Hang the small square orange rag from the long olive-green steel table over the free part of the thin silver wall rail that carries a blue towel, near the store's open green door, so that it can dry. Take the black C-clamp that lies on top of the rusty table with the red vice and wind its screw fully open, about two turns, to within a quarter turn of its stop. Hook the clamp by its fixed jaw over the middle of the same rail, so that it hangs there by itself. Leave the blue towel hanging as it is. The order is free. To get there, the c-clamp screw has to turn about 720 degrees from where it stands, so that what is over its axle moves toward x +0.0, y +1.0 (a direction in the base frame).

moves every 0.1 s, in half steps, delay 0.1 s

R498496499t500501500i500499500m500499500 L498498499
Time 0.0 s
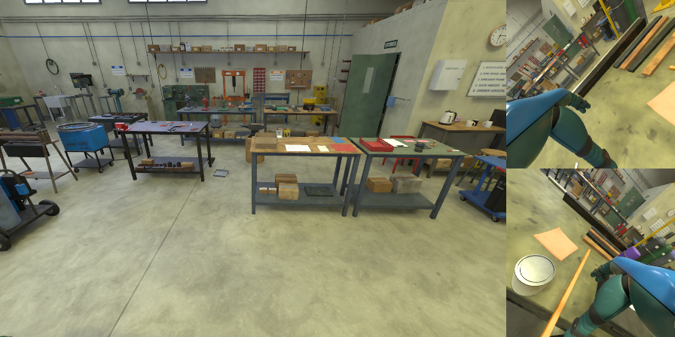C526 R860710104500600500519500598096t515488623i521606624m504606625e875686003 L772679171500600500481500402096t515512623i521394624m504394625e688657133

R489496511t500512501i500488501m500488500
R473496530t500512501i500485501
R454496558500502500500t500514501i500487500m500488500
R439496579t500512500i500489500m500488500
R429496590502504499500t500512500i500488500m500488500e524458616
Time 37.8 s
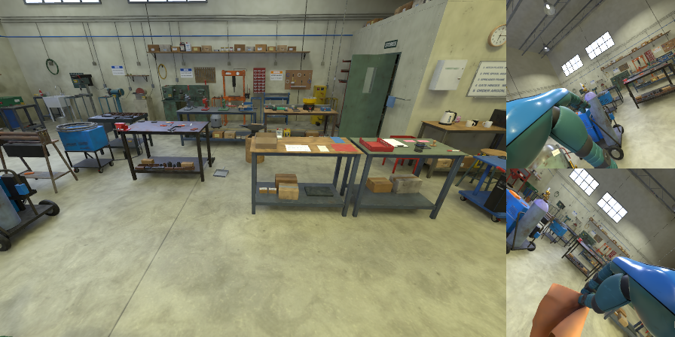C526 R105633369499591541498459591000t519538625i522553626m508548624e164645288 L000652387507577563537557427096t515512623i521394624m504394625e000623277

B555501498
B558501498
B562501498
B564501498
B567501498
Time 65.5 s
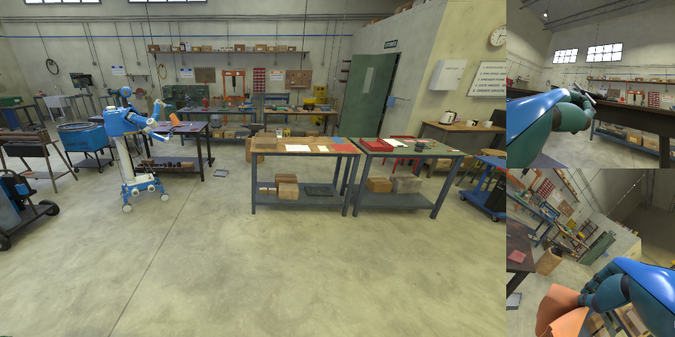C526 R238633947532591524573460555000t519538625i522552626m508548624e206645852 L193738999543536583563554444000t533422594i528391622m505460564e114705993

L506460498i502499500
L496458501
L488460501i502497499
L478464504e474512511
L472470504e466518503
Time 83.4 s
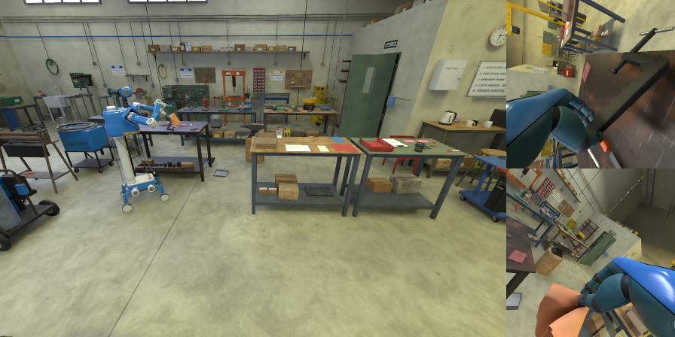C526 R238633948532592524573460555000t519538625i522552626m508548624e206645852 L168693999511580559402499521018t517470623i521437625m504437625e060630999

L488452449536504496500
L490452449536504496500t500471488i499520492m500511495
L488454447537504498500e495492497
L488452447537504500500
L487454444537504500500
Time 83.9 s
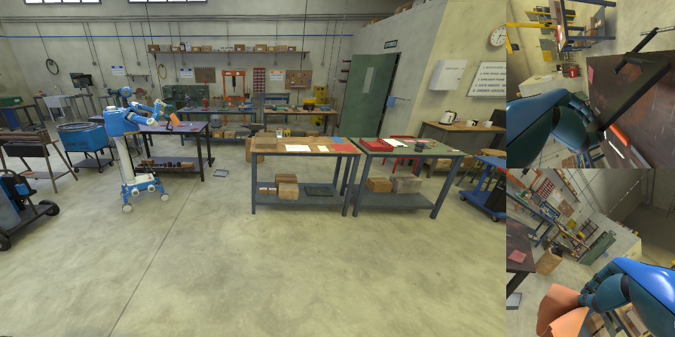C526 R238633948532592524573460555000t519538625i522552626m508548624e206645852 L167684999515562577403494523018t517470623i521437625m504437625e057629999

L487450444537504500500
L486450442537504500500
L486444440537504500500
L485438438537504500500
L488428443535504501500
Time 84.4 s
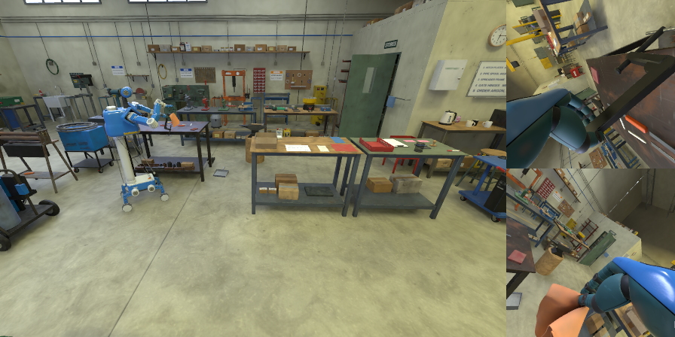C526 R238633948532592524573460555000t519538625i522552626m508548624e206645852 L164673999518536592404486524018t517469623i521437625m504436625e058629999

L491420453534502501500
L498410471527502501500t499472488m501513495
L503404489523500500500
L507404502516500500500
L508410508514500498500
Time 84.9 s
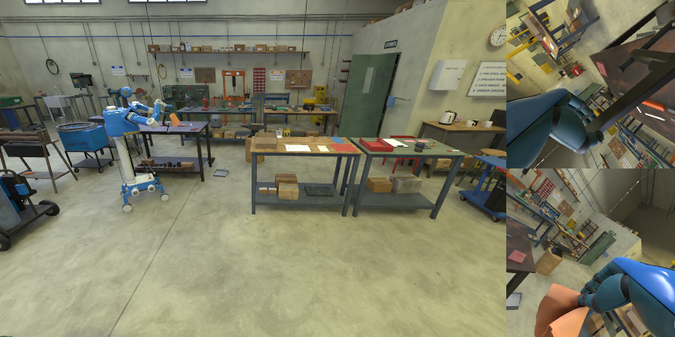C526 R238633948532592524573460555000t519538625i522552626m508548624e206645852 L164654999519517597405480522019t516469623i521437625m505435626e060626999

L507424509512500497500
L505438505510500497500
L502460499
hold
hold
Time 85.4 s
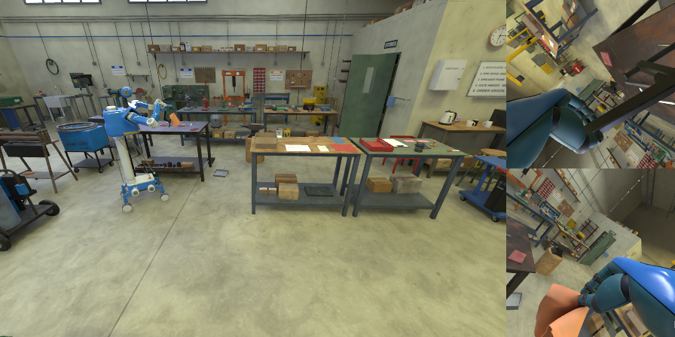C526 R238633948532592524573460555000t519538625i522552626m508548624e206645852 L166643999519511598405479521019t516469623i521437625m505435626e060623999

hold
hold
Lt499472488i499519492m500515493
hold
B501499500
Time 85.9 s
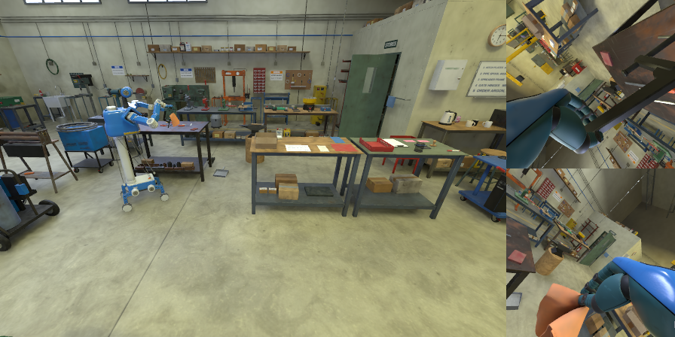C526 R238633948532592524573460555000t519538625i522552626m508548624e206645852 L166643999519511598405479521019t516469623i521437625m505435626e061623999

B503496501
B507491502
B511486503
B516481504
B520477505
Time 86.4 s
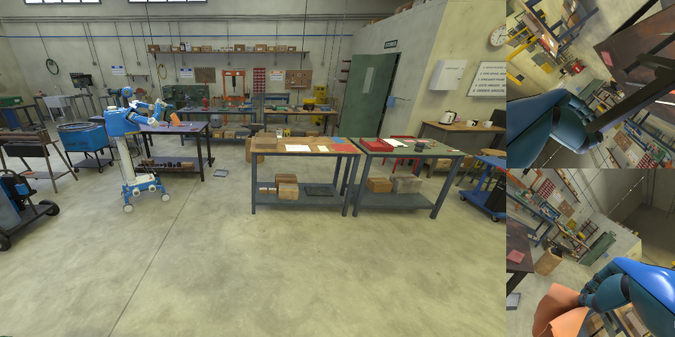C526 R243633948532591524573460556000t519538625i522552626m508548624e213645851 L170643999518511598404479520019t515469623i522437625m505435626e066623999

B523472506
B526468507
B530464507
B534461508
B537457509
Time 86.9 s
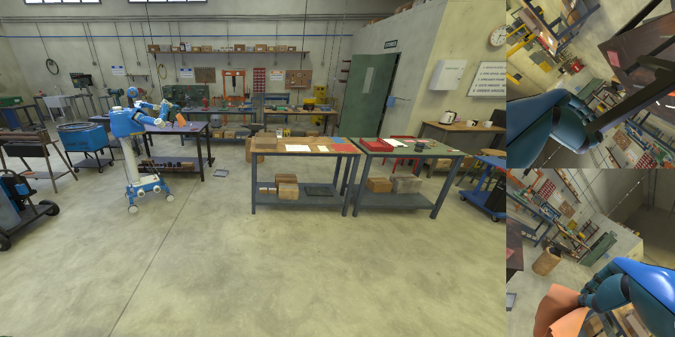C526 R261633944532592525572460557000t519538625i522552626m508548624e229645848 L186643999516511598404479518019t515469623i522437625m505435626e079623999

B539453510
B541450510
B544447511
B545446512
B547444512
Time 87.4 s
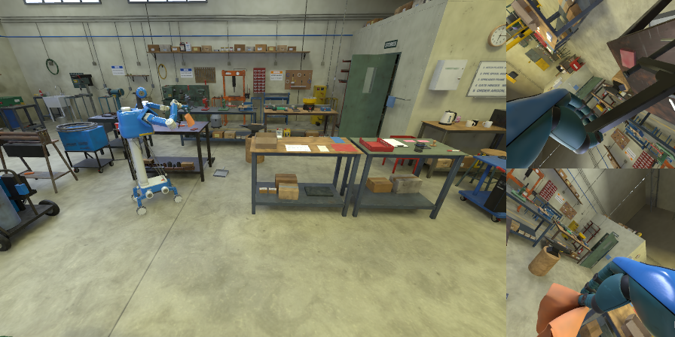C526 R295633941530592526569460560000t519538625i522552626m508548624e270645843 L215643999512511599403479514019t515469623i522437625m505435626e111623999

B548443512
B550441512
B550441512
B551439513
B551440513
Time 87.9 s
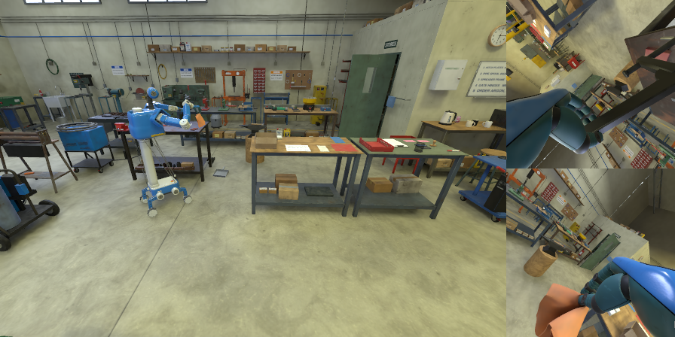C526 R328633938529592527567460563000t519538625i522552626m508548624e303645840 L243643999508511599403479511019t515469623i522437625m505435626e136623999

B550441513
B549442512
B548442512
B547444512
B546446511
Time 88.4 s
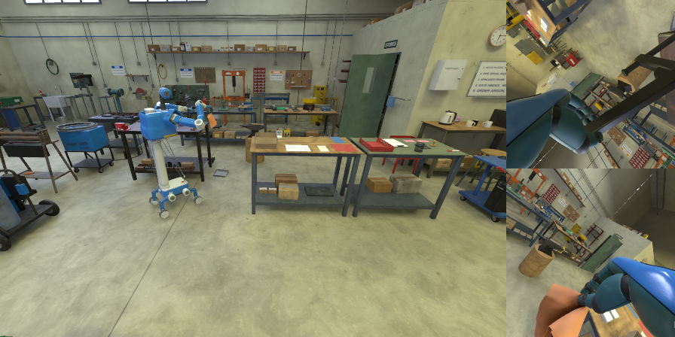C526 R368633937528592529564460566000t519538625i522552626m508548624e352645838 L279643999503511599402479506019t515469623i522437625m505435626e175623999

B543449511
B541451510
B538454510
B536457509
B533461508
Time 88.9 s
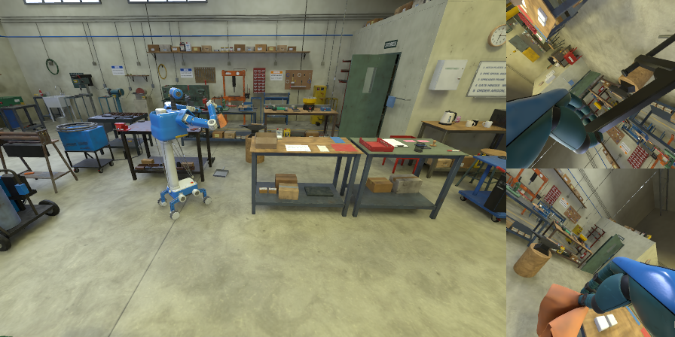C526 R399633938527592530561460568000t519538625i522552626m508548624e386645838 L305643999500511599402479502019t515469623i522437625m505435626e202623999

B530464507
B526468507
B522473506
B519478505
B515483503
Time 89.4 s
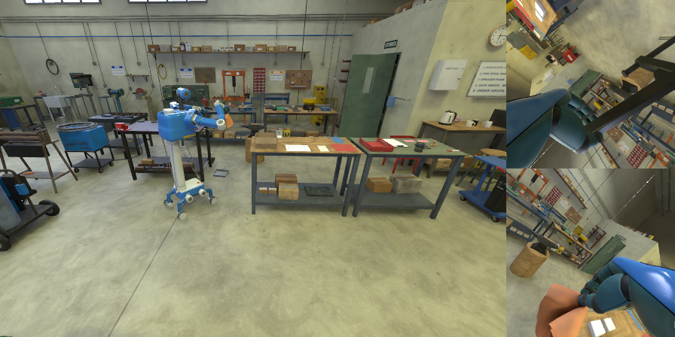C526 R417634938526592531560460569000t519538625i522552626m508548624e404645838 L321643999498511599402479500019t515469623i522437625m505435626e217623999

B511487503
B506492502
B503496501
B503499500
B505500500
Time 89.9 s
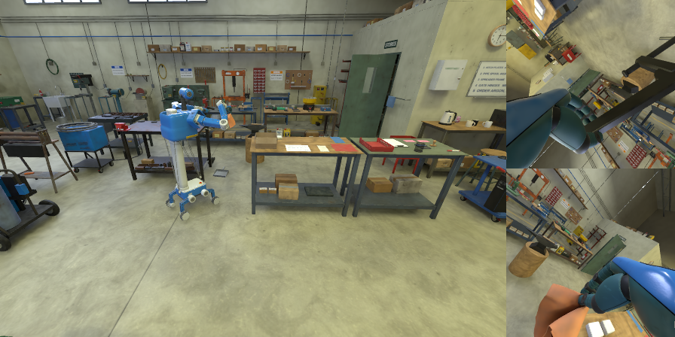C526 R422633939526592531559460570000t519538625i522552626m508548624e412645839 L326643999497511599402479499019t515469623i522437625m505435626e224623999

B510500500
B514500500
B519500500
Lt502472488i499518493m500516493 B523500500
B528500500
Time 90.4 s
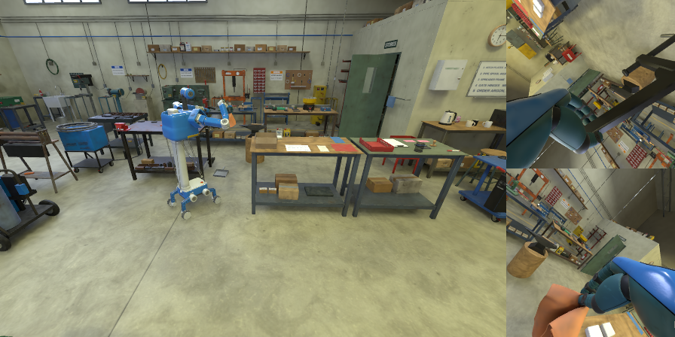C526 R427633945526592531559460570000t519538625i522552626m508548624e418645844 L331643999497511599402479499019t515469623i522437625m504435626e230623999

B532500501
B536501501
B540501501
B544500500
B547500500
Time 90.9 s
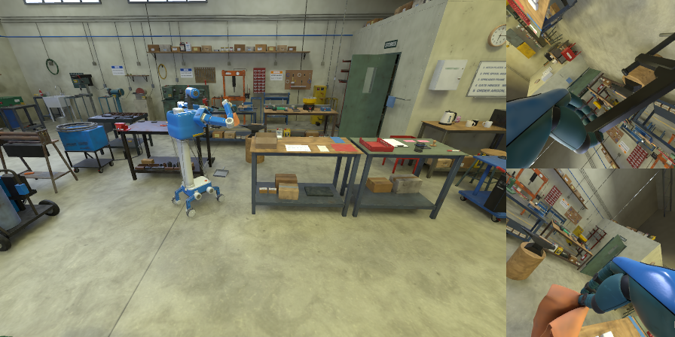C526 R440633958526592531559460570000t519538625i522552626m508548624e431645858 L344643999497511599402479499019t516470623i523437625m504435626e243623999

B550500501
B554500501
B558500501
B560500501
B563500501
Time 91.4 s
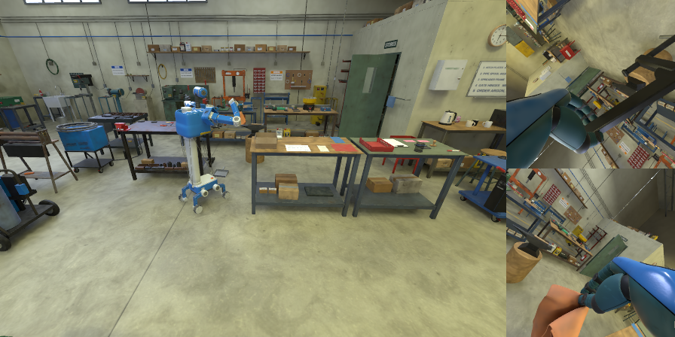C526 R460633978526592531559460570000t519538625i522552626m508548624e451645878 L363643999496511599402479499019t516469623i523437625m504435626e262623999

B567500501
B568500501
B570500501
B572500501
B575500501
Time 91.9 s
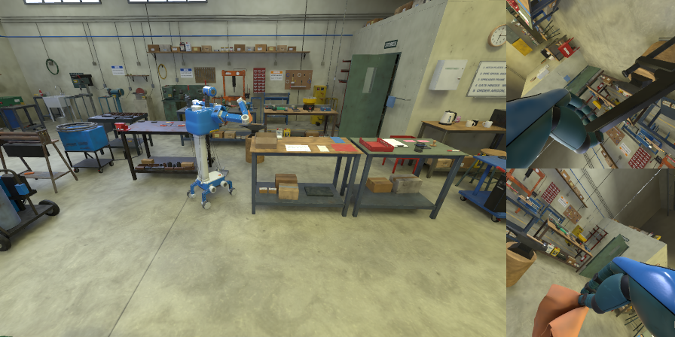C526 R483633999526592531559460570000t519538625i522552626m508548624e471645898 L385643999496511599402479499019t516469623i523437625m504435626e282623999

B575500501
B578500501
B579500501
B579500501
B579500501
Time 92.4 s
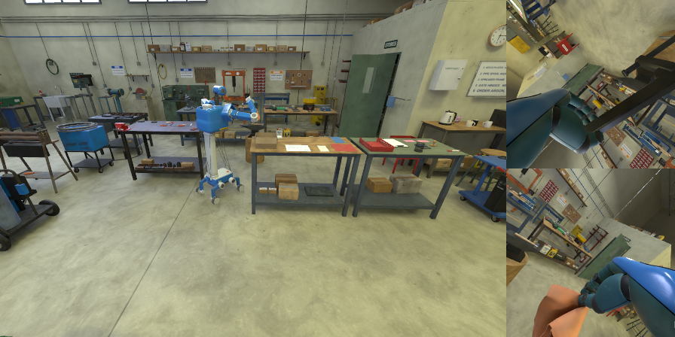C526 R513633999526592531558460571000t519538625i522552626m508548624e504645933 L415643999496511599402479498019t516469623i523437625m504435626e314623999

B580500501
B582500501
B580501502
B581501502
B579500501
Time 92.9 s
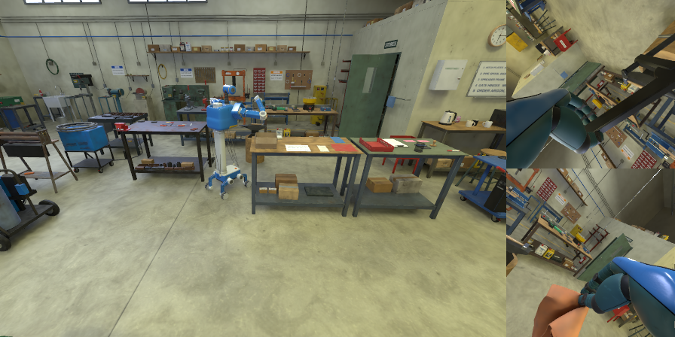C526 R542633999525592531558460571000t519538625i522552626m508548624e533645963 L444643999495511599402479498019t516469623i523437625m504435626e342623999

B578499501
B577500501
B576500501
B575500501
B573500501
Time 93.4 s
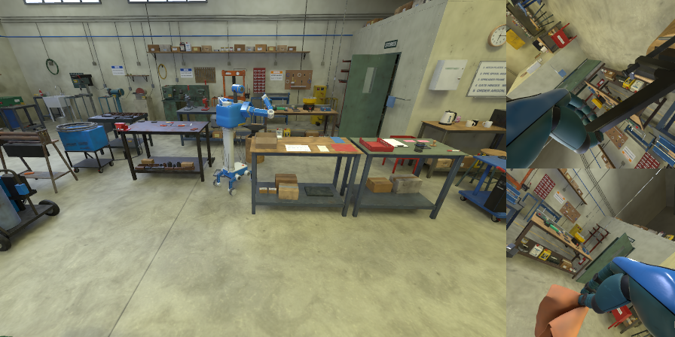C526 R569633999525592531558460571000t519538625i522552626m508548624e561645992 L471643999495511599402479497019t516469623i523437625m504435626e370623999

B572500501
B568500501
B566500501
Lt499472488m501516492 B564500501
B561500501
